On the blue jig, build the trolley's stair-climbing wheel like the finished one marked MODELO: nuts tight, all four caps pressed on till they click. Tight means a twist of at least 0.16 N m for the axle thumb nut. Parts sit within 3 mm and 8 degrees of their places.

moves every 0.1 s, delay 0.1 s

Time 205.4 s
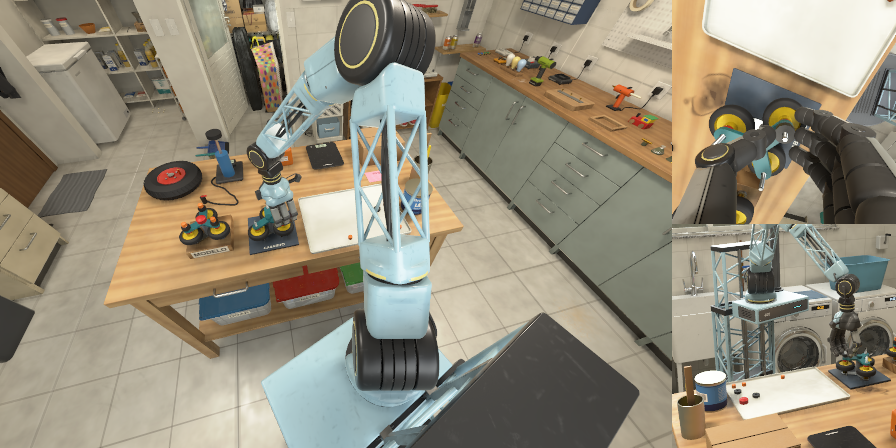C550 R450680411500600500550500413023t500478675i530520677m500524678r470516677e517530361

R501500499500549499500t500509497
R501500499500551499500t500508497m500490497r500499500
R501500499500551500500t500507498i500501501m500491498r500501500
R501500498500551500500t500506498m500493498
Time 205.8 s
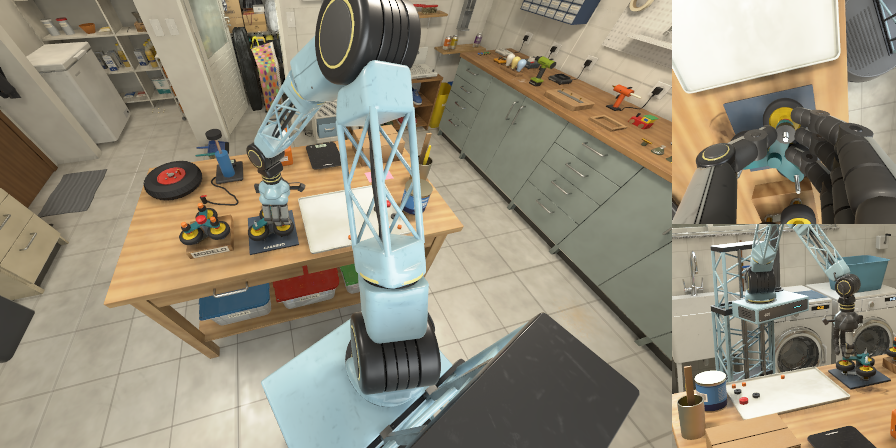C550 R451680412500600500479500402022t500479675i530517676m500524679r470513676e509527356

R501500499500550500500t500505499r500502501
R501501499500550500500i500501500
R501501499500551500500t500504498
R500500499500551500500i500501500m500494498r500501500
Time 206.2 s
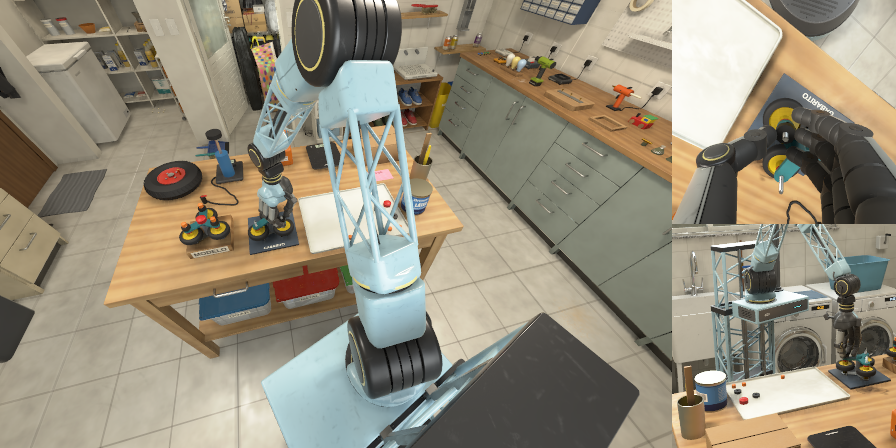C550 R451680411500600500417500444023t500478676i530518677m500524679r470515677e501525351

R500500498500550500500t500503499r500501500
R500500498500550500500t500504499m500493498
R500500499499550500500t500506498
R500501499499550500500i500499500m500492498r500499500e478500488
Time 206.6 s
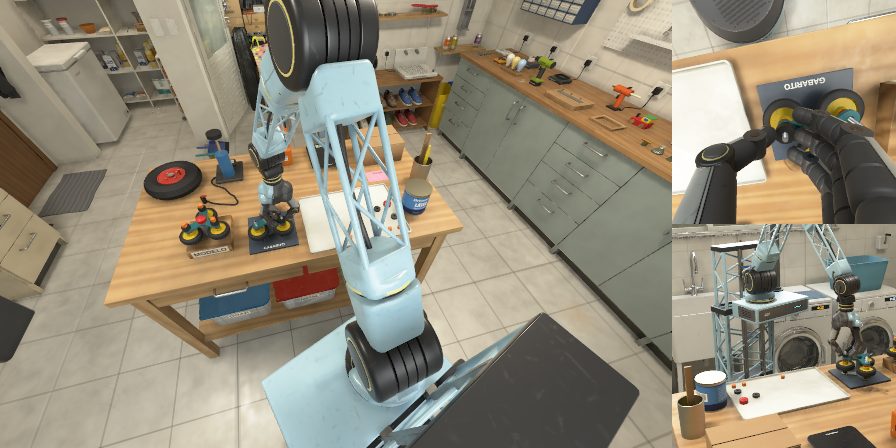C550 R451680411500600500402500517023t500478675i530519677m500524679r470516677e494524346

R500501499500551499500t500506498
R500500499500551499500
R500500499500550500500
R500500499500550500500t500505499
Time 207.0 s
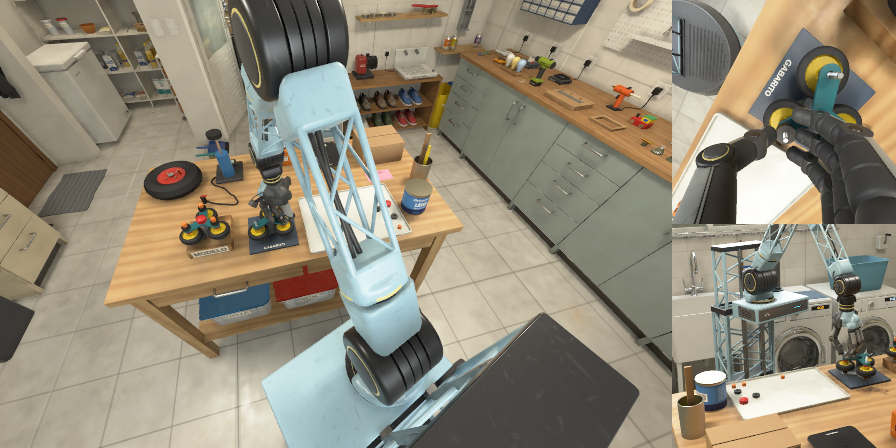C550 R451680411500600500441500581023t500479675i530518677m500525679r470515677e485524341

R499501499500550499500
R499501500500550499500t500504499i500501500m500493498r500501500
R500500500500550500500t500503499
R500500499500551500500
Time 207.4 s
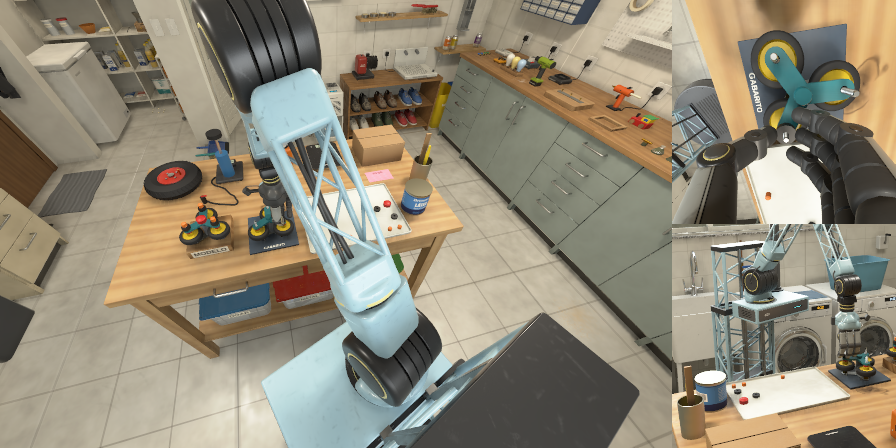C550 R451680411500600500513500599023t500479675i530518677m500525679r470515677e476526336

R500501500500551500500t500502499
R500501500500550500500m500492498
R500501500500550499500t500503499
R500501500500550499500t500504499
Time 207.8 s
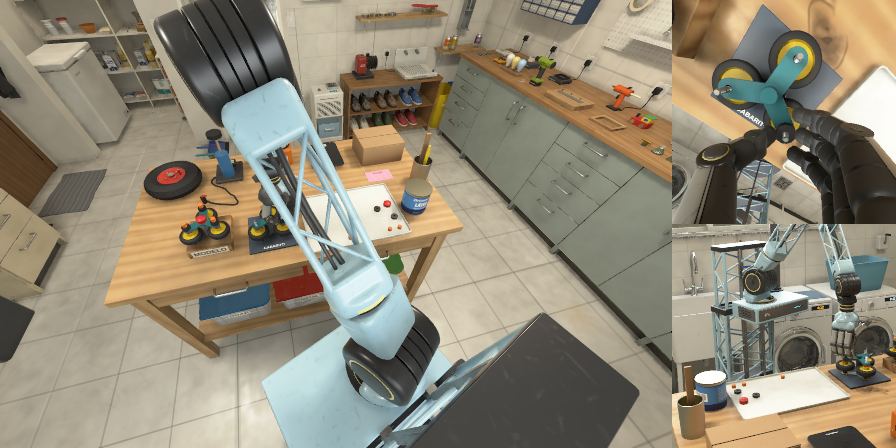C550 R450680411500600500578500562023t500478675i530519677m500524679r470516677e468528331

R500501500500549500500t500505499
R500501500500548500500
R500501500500548500500m500492498r500499500
R500501500500548500500
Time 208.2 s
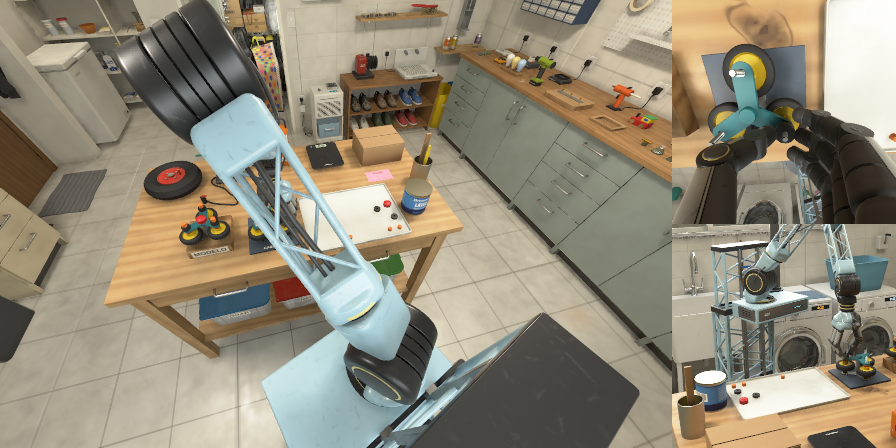C550 R450680411500600500600500493023t500478676i530519677m500524679r470516677e459532327

R500501500499548500500
R500501500499548499500m500494498r500501500
R500501500500536499500t500504498
R500501499500516500500t500503499
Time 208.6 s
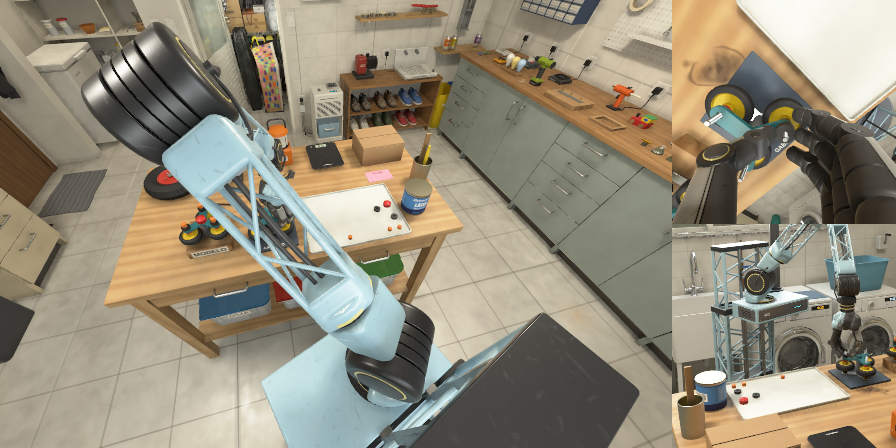C550 R450680411500600500571500430023t500478676i530519677m500524679r470515677e450536322

R501501500500503500500
Rt500504499m500493498
Rt500505498r500499500
R501500500500501500500t500502499m500497499
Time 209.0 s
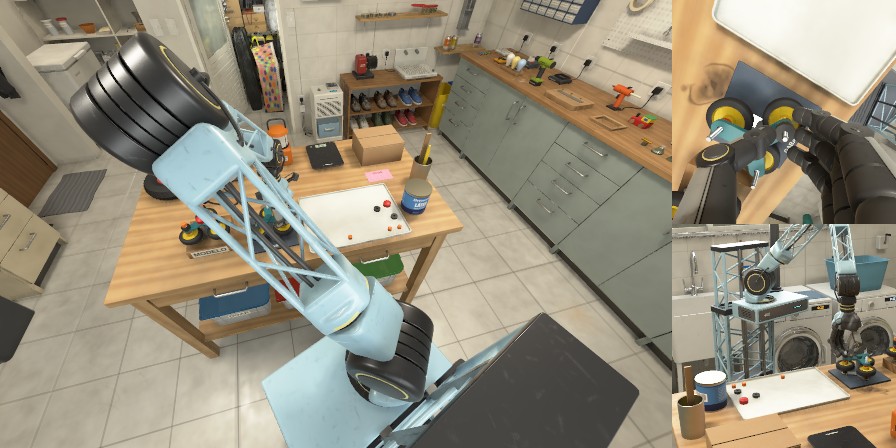C550 R451680411500600500566500425023t500477676i530519677m500524679r470516677e450536322

R501500500500502500500t500499500m500501500r500501500
Ri500501500
R500500500500499500500t500499500m500501500r500502500
R500497500500491500500t500499500i500502500m500501500r500502500
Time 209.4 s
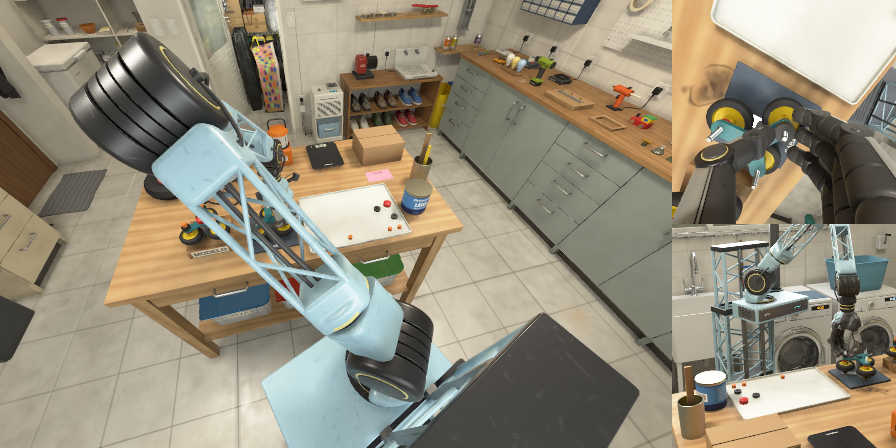C550 R451680411500600500565500424026t500476676i530519677m500525679r470517677e450536322

R500494500500480500500t500498500i500503500m500502500r500502500
R500493499500468500500t500495500i500506500m500505500r500506500
R501494500500458500500t500494500i500506501r500510501e518489506
R500496499500453500500i500505501m500502500
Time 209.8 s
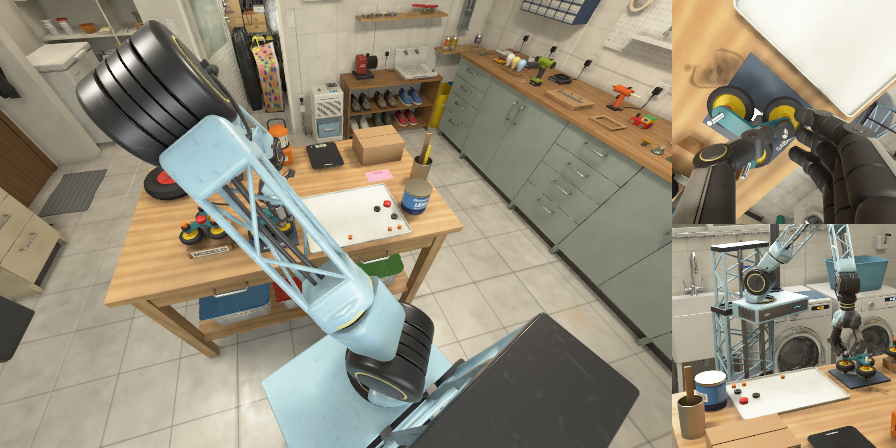C550 R450678411500600500588500452032t500473676i530524677m500528679r470521677e456532324

R500499499500451500500i500503501m500499499
R500499499500450500500r500503500
R500500499500451500500
R500500499500451500500i500501500
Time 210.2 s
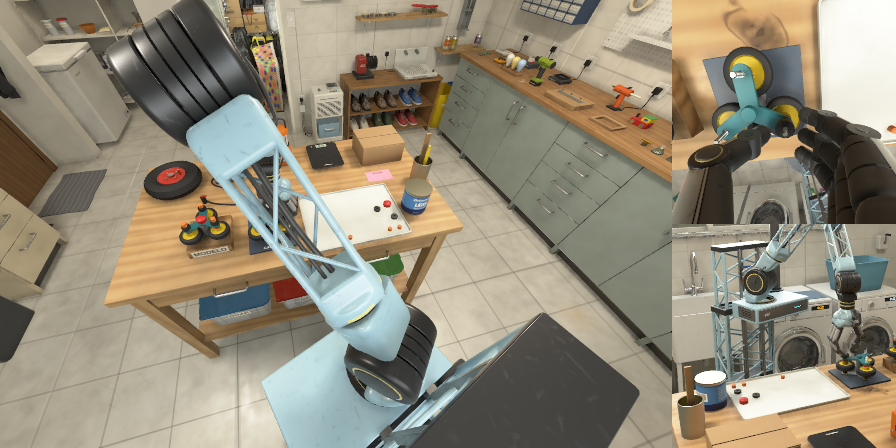C550 R450677411500600500597500525035t500470676i530527678m500528678r470528678e465528328

R501500500500451500500
R501499500500451501500
R501500499501458503500
R502501499502467506500
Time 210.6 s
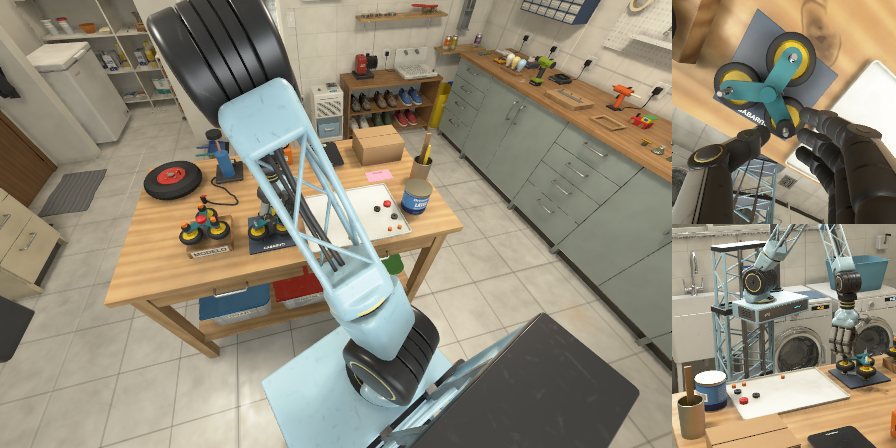C550 R451677411499600501556500583035t500469676i530528678m500528678r470529678e475525333

R502502500503472509500
R503502500503473510500
R503504500502475509500
R502505501501478509500
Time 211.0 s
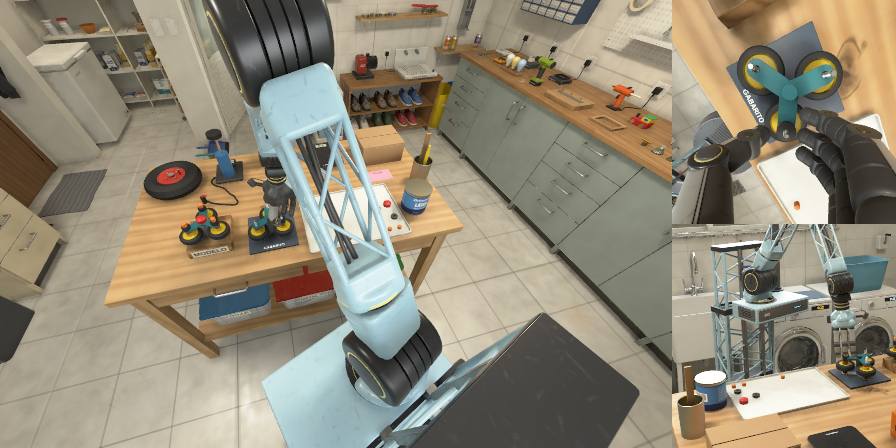C550 R451678410487599502515500599035t500469676i530528678m500528678r470529678e488522338

R502507501500482509500
R502507500
R501507499500498502500
hold
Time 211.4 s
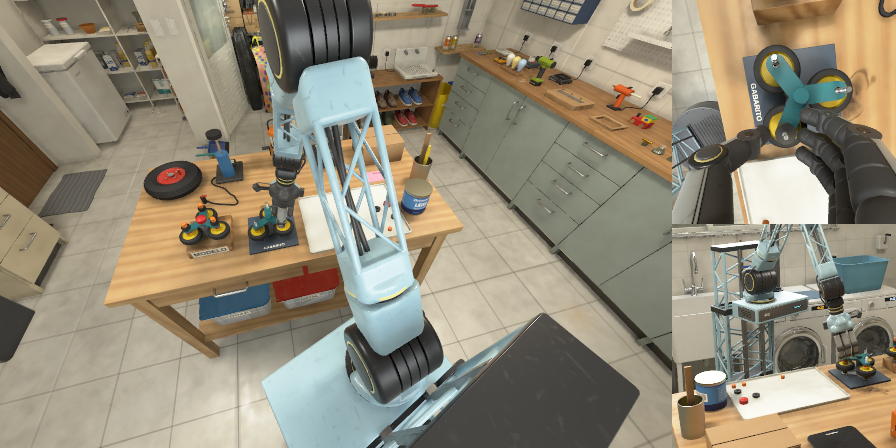C550 R451681410478597499494500600035t500469676i530528678m500528678r470529678e494523344

hold
hold
hold
hold
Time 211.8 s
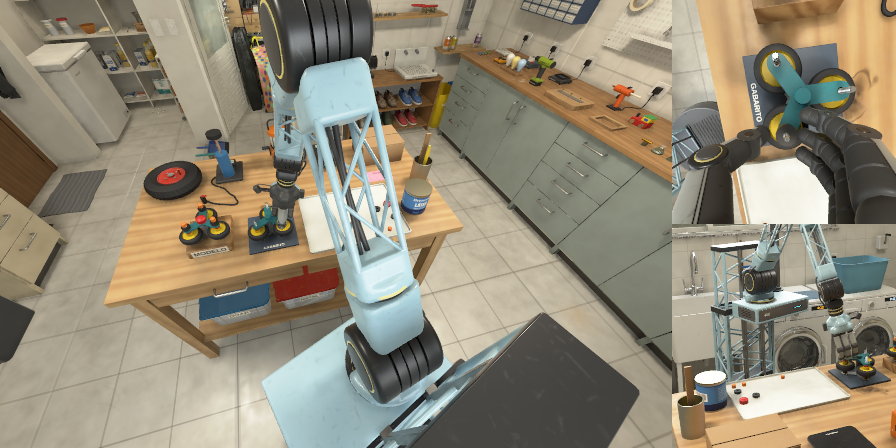C550 R452682410478597499494500600035t500469676i530528678m500528678r470529678e495523345

hold
hold
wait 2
R500500501500501500500t500502500i500498500m500498500r500498500
R500500501500502500500t500505500i500495500m500496500r500495500
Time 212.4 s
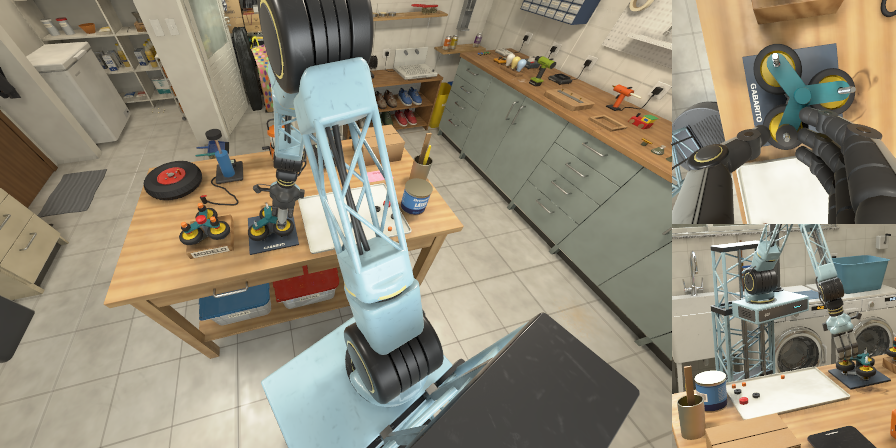C550 R451682411478597499495500600035t500470676i530528678m500528678r470528678e495523345

R500500500500502500500m500496500
Rt500505500i500495500m500496500r500495500
Rt500505500i500495500m500501500r500495500
Rt500505500i500495500m500501500r500495500
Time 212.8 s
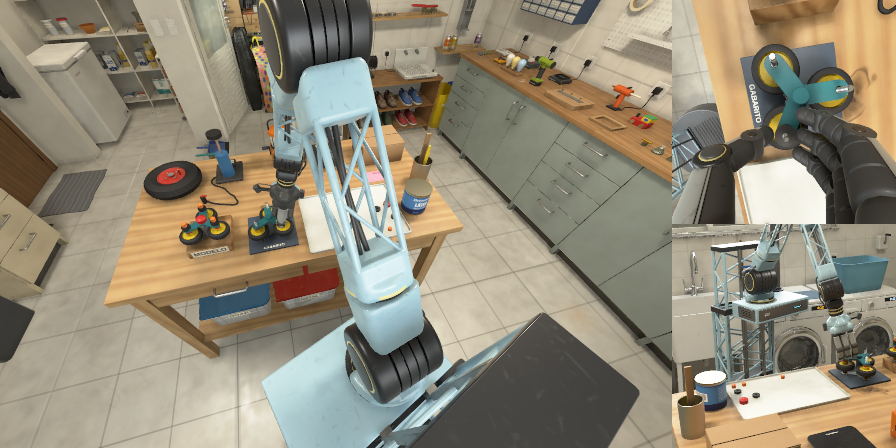C550 R451682411478597500497500600027t500475676i530522678m500526678r470522678e494523344

R500500499t500505500i500495500r500495500
Rt500500501i500495500r500495500
R500500499t500499500i500495500r500495500
R500500498i500495500r500495500
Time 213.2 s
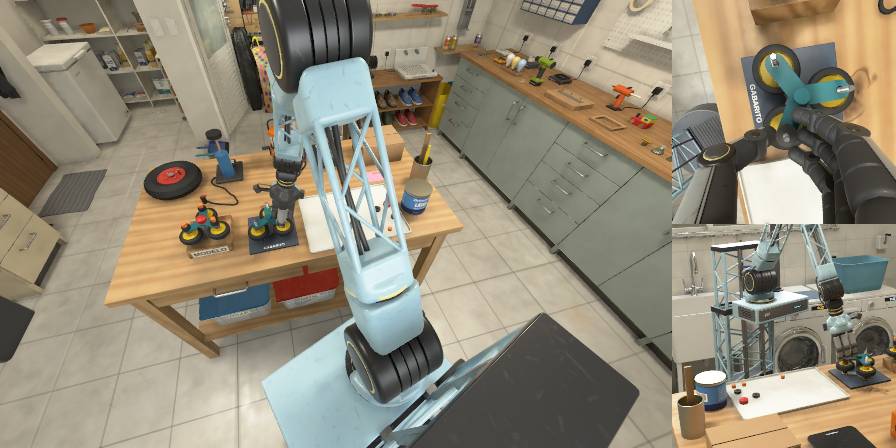C550 R452682410478597500497500600026t500477676i530516678m500527678r470516678e494523344

Ri500495500r500495500
R500500498i500495500r500495500
R500500498i500495500r500495500
R500500498i500495500m500499500r500495500
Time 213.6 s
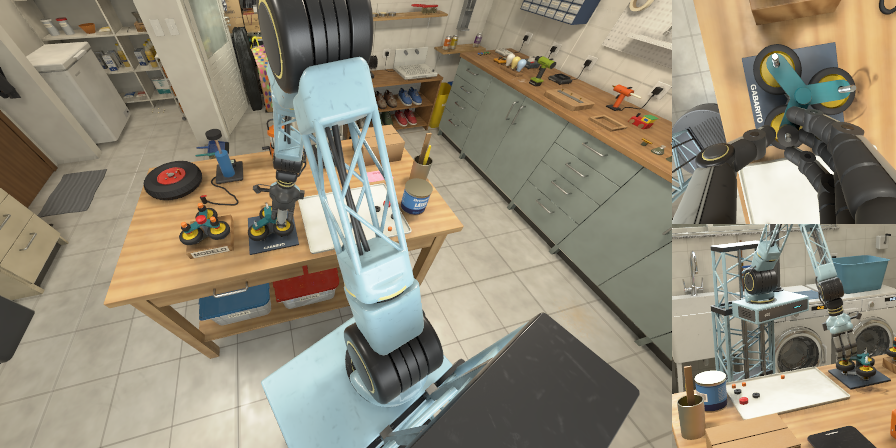C550 R451682410478597500497499600029t500477676i530510678m500529678r470511678e495523344

R500500498t500504499i500499499m500497499r500499499
R500500498t500512496i500496498m500492498r500496498
R500500498t500519492i500493496m500487496r500493496
Rt500518492i500492496m500486496r500493496
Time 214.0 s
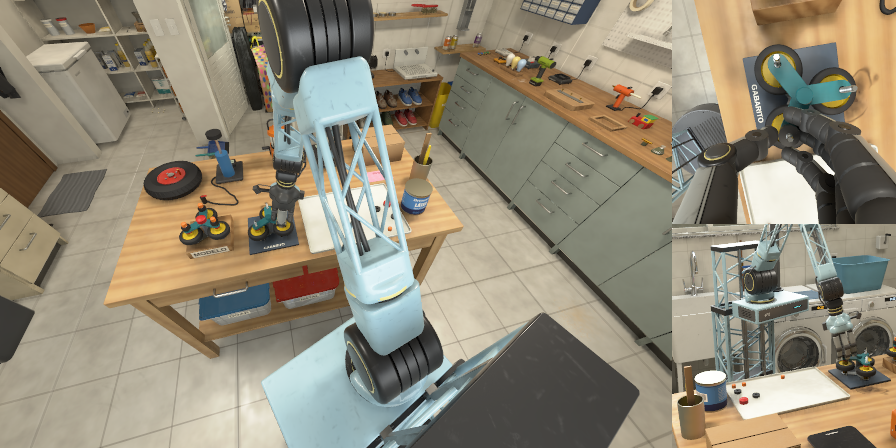C550 R451682409478597500497499600023t500484674i530505676m500530679r470506676e495523344

Ri500493497m500484495r500494497
Rt500513494i500497499m500483495
Rt500513495r500498500
Rm500482495
hold
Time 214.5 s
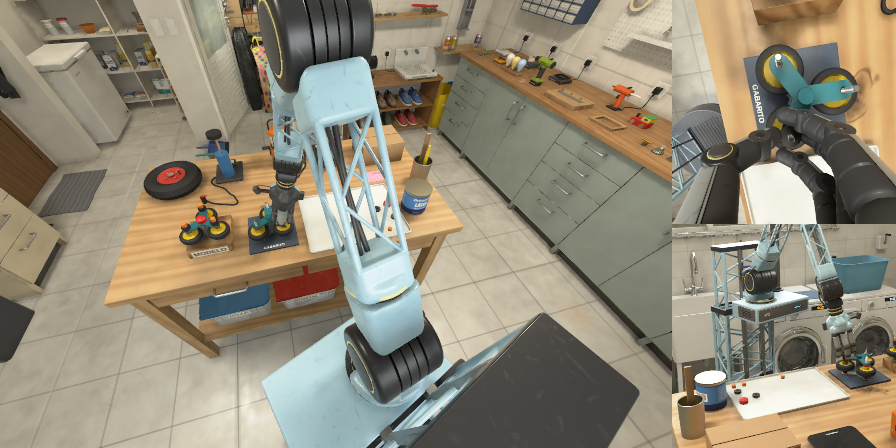C550 R451682409478597500497499600022t500485674i530499674m500531679r470500674e495523343

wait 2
R500500500499501500500t500514494i500499500m500481495r500499500
R500500500499506500500
R499500500500512500500
R499500499500515500500
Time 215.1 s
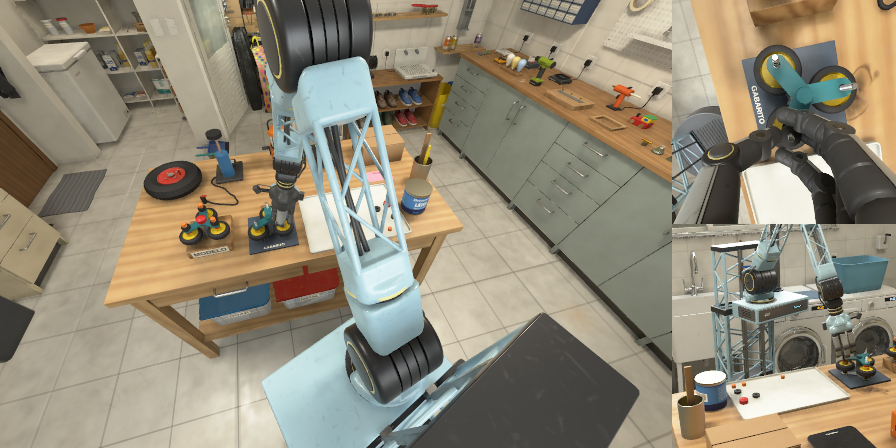C550 R451682409478597502509500600022t500486674i530499674m500531679r470499674e494522343

R499500500500515500500
R499500500500515500500
R499500500500515500500
R499500500499515500500
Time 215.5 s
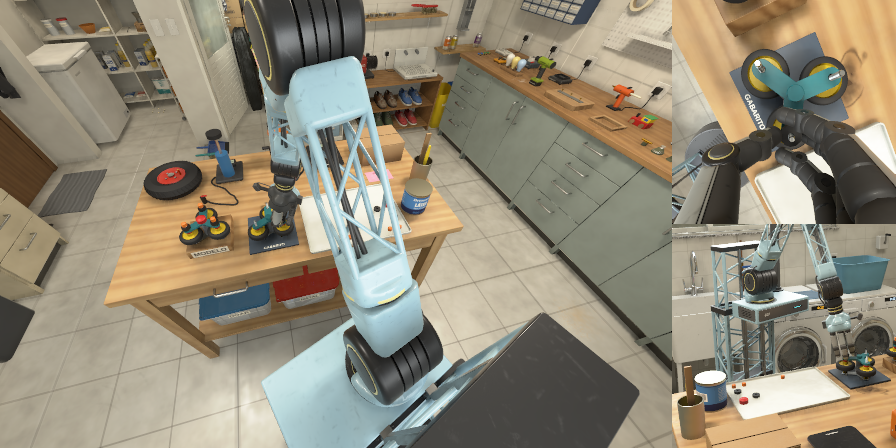C550 R451682409478597507528500596022t500486674i530499674m500531679r470499674e491521339

R499500500499516500500
R499500500500516500500
R499500500500516500500
R499500500500516500500
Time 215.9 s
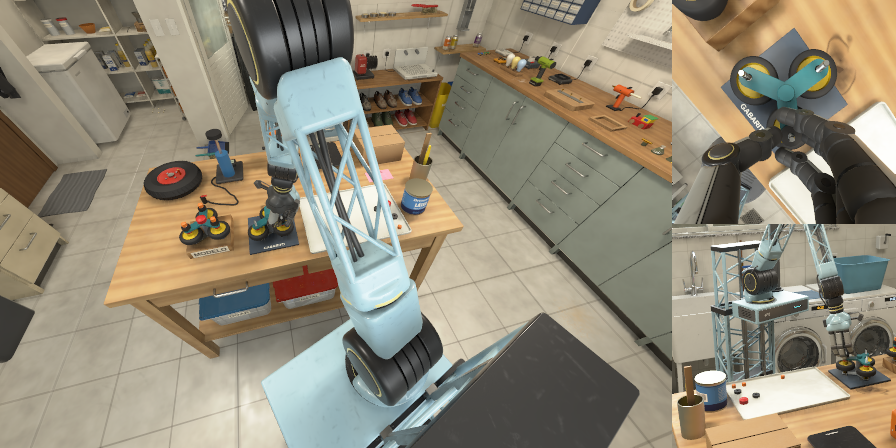C550 R450681409480597511549500587022t500486674i530498674m500531679r470499674e487521336

R499500501500516500500
R499500501500515500500i500499500m500479494r500499500
R499500501499515499500
R500500501499510500500
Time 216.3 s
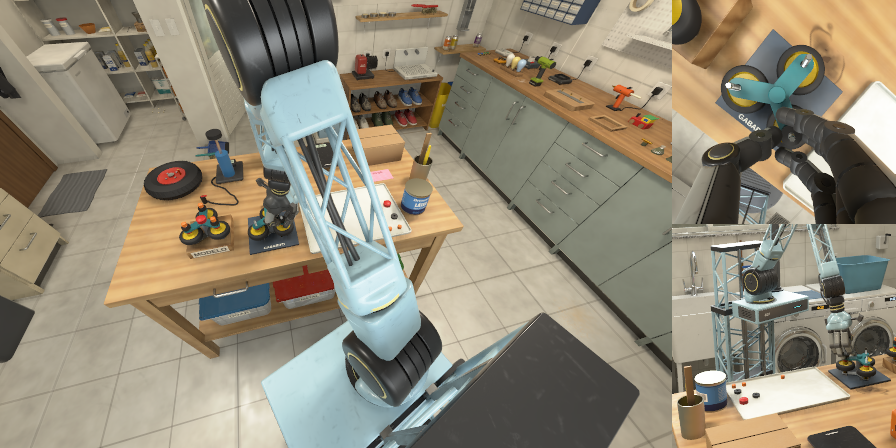C550 R450681409483597515567500575023t500486674i530498674m500532679r470498674e482521333

R499500501500504500500
R499500501i500499500m500478494
hold
Rt500510496m500483496
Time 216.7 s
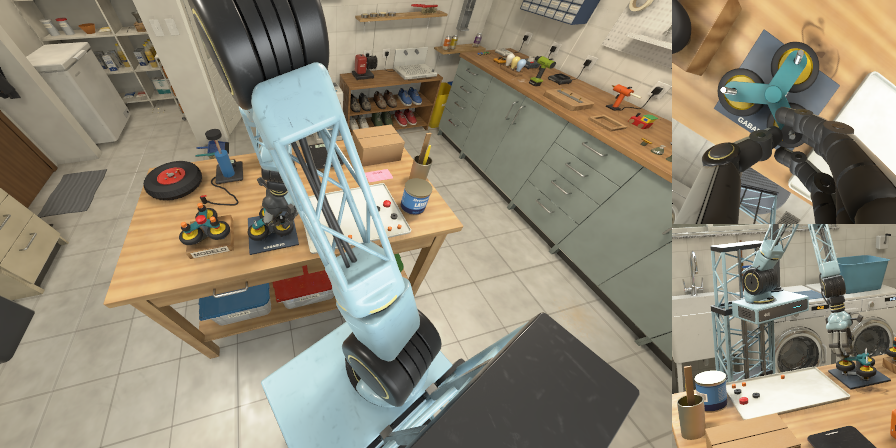C550 R450681409484597516569500572022t500486674i530497674m500532679r470498674e482521332

R500500502500498500500t500503499m500494499
R500500502500496500500t500499500i500501500m500501500
R500500503500495500500i500502500r500501500
R500500503500495500500t500500499m500501500r500502500
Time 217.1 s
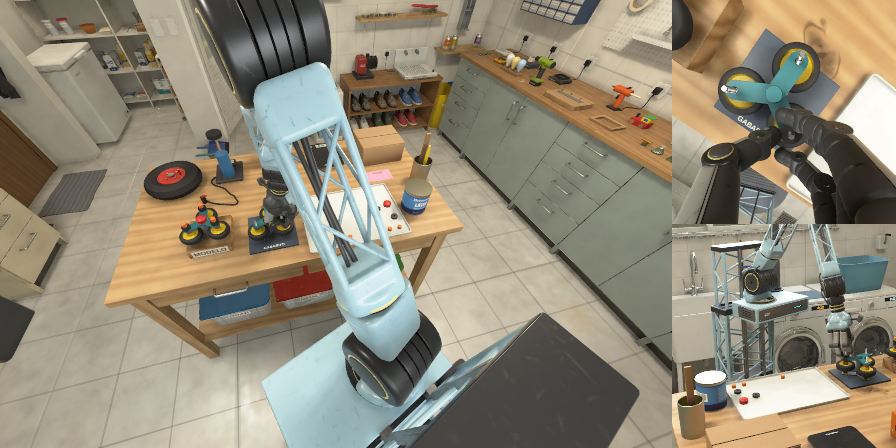C550 R450681409483597515566500575026t500484674i530498673m500533680r470498674e482521333

R501501502500495500500t500500499i500502500
R501501502500495500500t500498499i500504500m500503499r500504500
R501500503t500493500i500512502m500505499r500511502
Rt500487501i500521503m500507499r500520503
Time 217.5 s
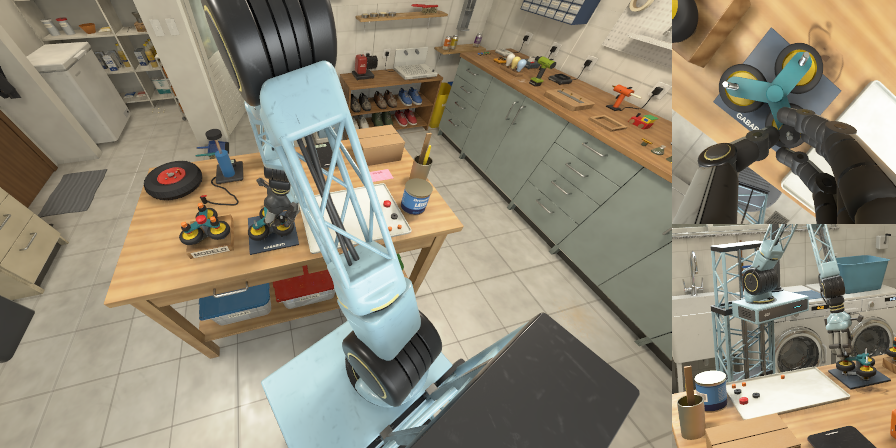C550 R451681410483597514562500579032t500480674i530503674m500535679r470503674e484521334

R501500502t500484502i500522504m500507500r500522504
Rt500489502i500518503m500503500r500518503
Rt500497501m500500499r500511502
Ri500506500m500498499
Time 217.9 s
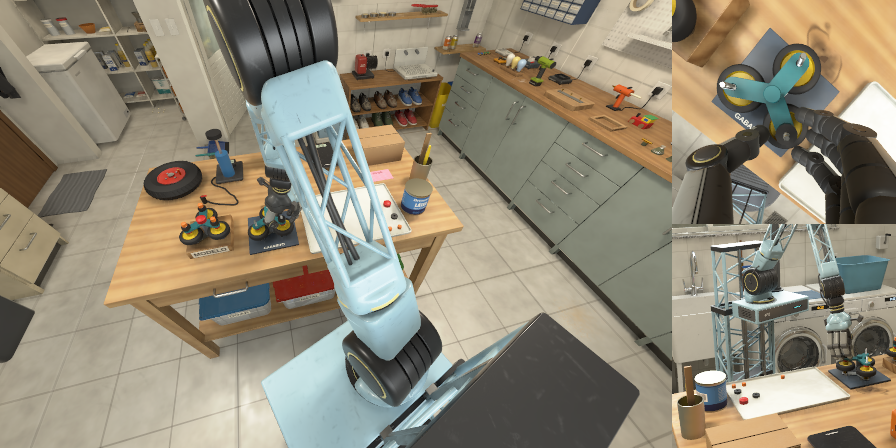C550 R451681410483597514561500579050t500467676i530526678m500540678r470526678e484521334

Rt500502500i500503500m500497500r500503500
Rm500497500
Rm500497500
Rm500497500
Rm500497500
Rm500497500
Rt500499500i500501500r500501500
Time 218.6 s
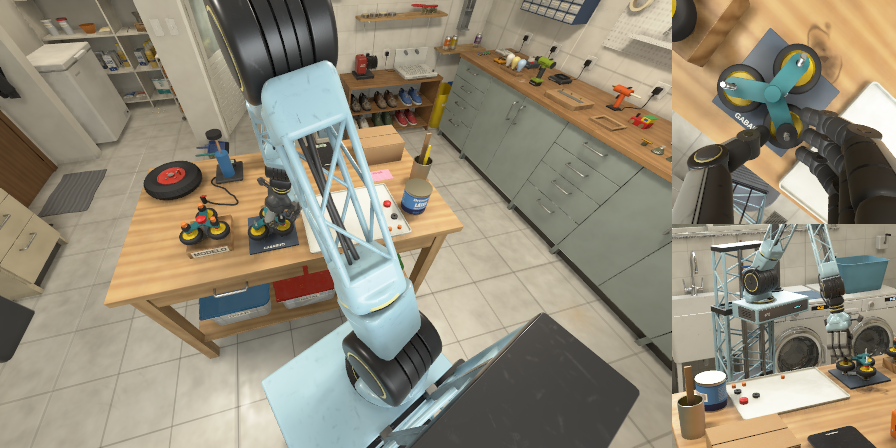C550 R451682410483597514561500579042t500469676i530528678m500535678r470528678e484521334

R500498500m500498500
R500494500499500500500m500498500
R499484500496499495500m500497500e493498490
R502475502493498490500m500497500e487499486
